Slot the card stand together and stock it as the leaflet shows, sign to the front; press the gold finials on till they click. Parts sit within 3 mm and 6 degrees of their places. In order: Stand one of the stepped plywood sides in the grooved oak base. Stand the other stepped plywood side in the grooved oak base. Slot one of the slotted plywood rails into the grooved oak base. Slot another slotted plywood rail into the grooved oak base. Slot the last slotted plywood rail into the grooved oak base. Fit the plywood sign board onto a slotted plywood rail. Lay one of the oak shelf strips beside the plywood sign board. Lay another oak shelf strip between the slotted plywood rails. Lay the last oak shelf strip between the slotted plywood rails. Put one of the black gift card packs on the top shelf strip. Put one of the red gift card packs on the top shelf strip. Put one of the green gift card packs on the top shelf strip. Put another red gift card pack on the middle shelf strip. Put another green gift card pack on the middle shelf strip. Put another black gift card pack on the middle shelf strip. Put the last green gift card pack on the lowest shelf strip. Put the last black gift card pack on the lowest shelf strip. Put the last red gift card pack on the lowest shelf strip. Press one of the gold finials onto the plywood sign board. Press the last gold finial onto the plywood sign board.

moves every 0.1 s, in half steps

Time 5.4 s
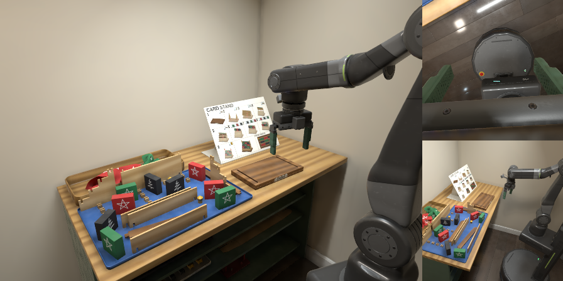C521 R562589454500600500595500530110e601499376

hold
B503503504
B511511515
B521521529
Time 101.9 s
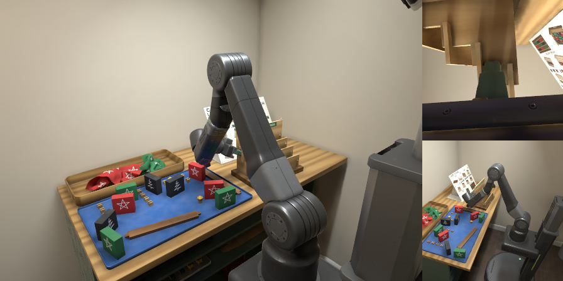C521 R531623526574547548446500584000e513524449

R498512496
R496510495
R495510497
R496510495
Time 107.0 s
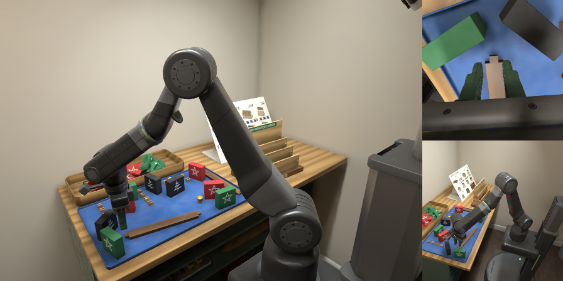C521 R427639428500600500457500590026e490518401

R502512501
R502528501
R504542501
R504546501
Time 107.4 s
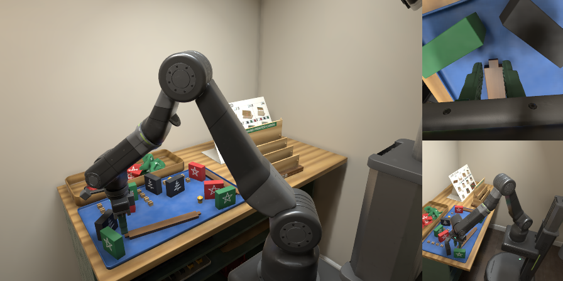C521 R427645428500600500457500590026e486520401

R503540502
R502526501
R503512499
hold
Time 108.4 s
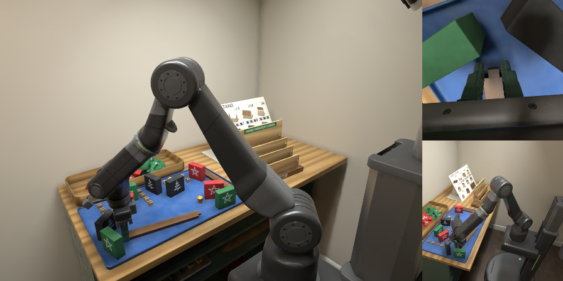C521 R427651428500600500457500590014e483523402

hold
hold
R502488501
R502468501
R510440507
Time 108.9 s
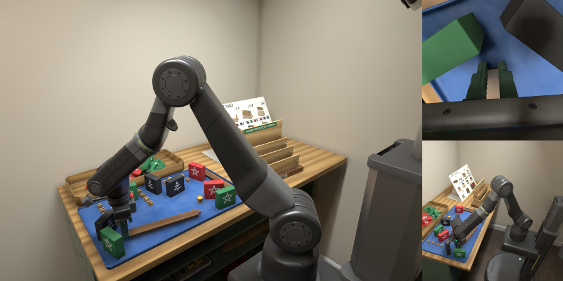C521 R427649428500600500457500590014e484522402

R525410517502498501500
R544398534
R565404550502498501500
R581418563501498503500
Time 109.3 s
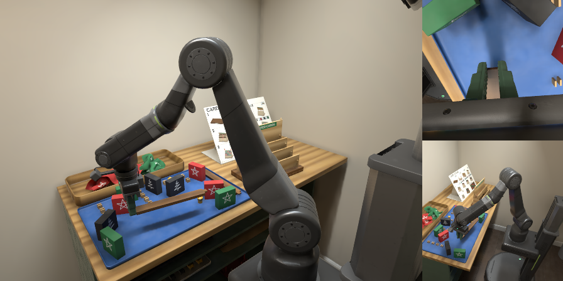C521 R436629435499600501456499590014e501511403

R589430571502498504500
R596442576503498502500
R599450578503498502500
R600454581502496504500
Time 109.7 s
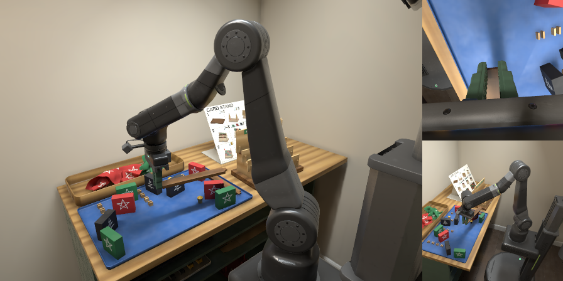C521 R456616451495600502454496589014e519504404

R602460582
R603464583503498502500
R603468583503498502500
R603470583503496502500
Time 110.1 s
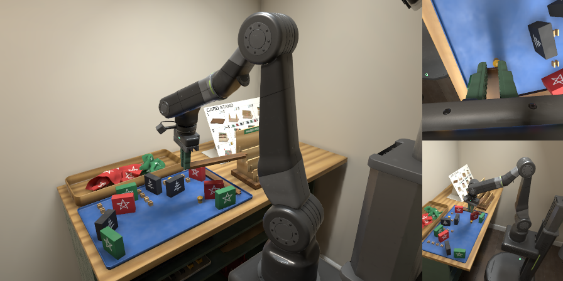C521 R478608469492600503452494588014e532502405

R602474585503496502500
R603476583503498502500
R603478583503498502500
R604482586503498502500
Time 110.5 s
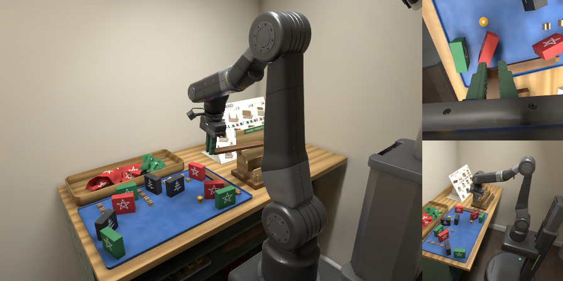C521 R500602487488599504450491586014e538501408

R606488587502498504500
R604494586502496504500
R604502586503496502500
R598520580503498502500
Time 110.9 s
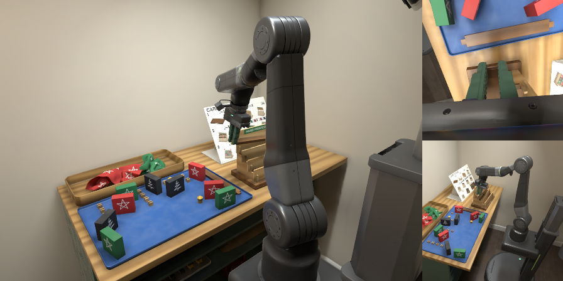C521 R522601505485599504448488585014e540503419

R586540569503498502500
R561550550
R533546527
R511532509
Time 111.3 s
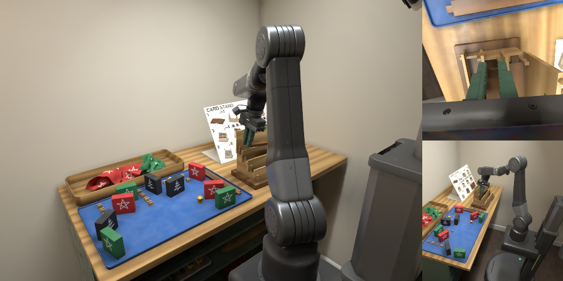C521 R536610516483598505448487584014e542507431

hold
hold
hold
R501500498
hold
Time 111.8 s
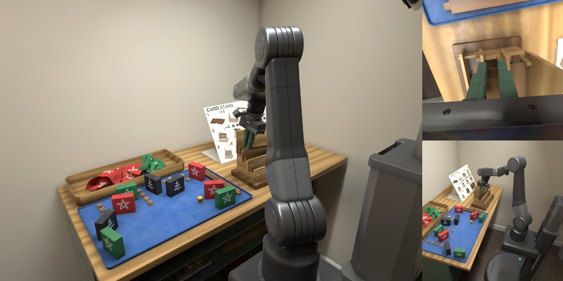C521 R536612516484598506448487584014e542508432

R499500497
R498500496
hold
hold
